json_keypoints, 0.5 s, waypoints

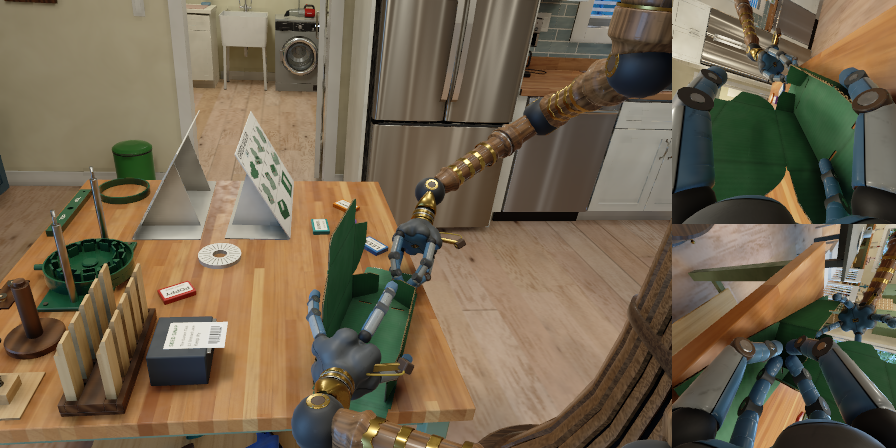R 487 -224 44, 25 81 -53, 78 15 60, 13, tips 0 -16 179, 17 0 179, 0 16 178, -16 0 178. L 607 31 106, -23 -96 -18, -86 29 -43, 195, tips 0 108 180, 110 0 179, 1 -110 179, -102 0 181. Base. Camera 663 789 748, 0 -88 -48, -100 -3 5
{"right": {"points": [457.4, -321.5, 107.1, 474.7, -226.7, 33.7, 500.2, -221.7, 53.5], "thumb": [0.0, -16.4, 179.0], "index": [17.4, -0.1, 179.1], "middle": [0.4, 15.9, 178.1], "ring": [-16.3, -0.3, 178.4]}, "left": {"points": [634.5, 145.3, 126.8, 514.4, 61.5, 59.4, 698.7, -0.4, 152.1], "thumb": [0.0, 108.1, 179.8], "index": [110.0, 0.0, 178.8], "middle": [0.5, -110.5, 179.2], "ring": [-102.5, 0.3, 181.2]}, "base": [0.0, 0.0, 0.000]}

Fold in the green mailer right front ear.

{"right": {"points": [496.2, -311.0, 113.1, 507.4, -217.4, 37.0, 534.1, -210.4, 57.1], "index": [16.6, 0.3, 178.8], "middle": [-0.2, 17.0, 178.6], "ring": [-16.6, -0.3, 178.6]}, "left": {"points": [634.9, 144.1, 115.2, 512.6, 60.7, 51.2, 699.8, -1.8, 137.7], "thumb": [0.0, 109.6, 178.6], "index": [110.2, 0.0, 178.5], "middle": [0.1, -109.5, 179.0], "ring": [-152.5, 9.5, 150.2]}}
